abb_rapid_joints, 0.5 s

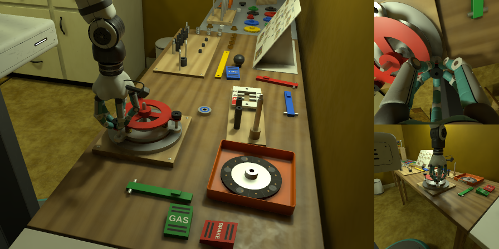R joints -10 25 135 0 20 168, 413 62 104, 0 0 -100, -93 -37 0, 26, tips 0 -20 146, 19 -6 146, 13 18 146, -12 17 146, -20 -7 146. Torso joints 754. Camera 787 -616 613, -21 80 -56, 96 27 2
MoveAbsJ [-10.0,25.1,135.3,-0.4,19.6,168.4], vmax, fine, tool0;
g_MoveTo 25.7;
Set_thumb [0.0,-20.4,146.2];
Set_index [19.5,-6.1,145.8];
Set_middle [12.6,17.7,146.0];
Set_ring [-11.6,16.9,146.0];
Set_little [-19.8,-6.5,145.8];
Set_torso [753.8];

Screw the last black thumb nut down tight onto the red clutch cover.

MoveAbsJ [-10.0,25.3,135.4,-0.8,19.3,122.7], vmax, fine, tool0;
g_MoveTo 32.9;
Set_thumb [0.0,-24.4,146.2];
Set_index [23.3,-8.1,146.0];
Set_middle [14.4,20.1,145.8];
Set_ring [-13.8,20.3,145.8];
Set_little [-23.8,-7.9,146.1];
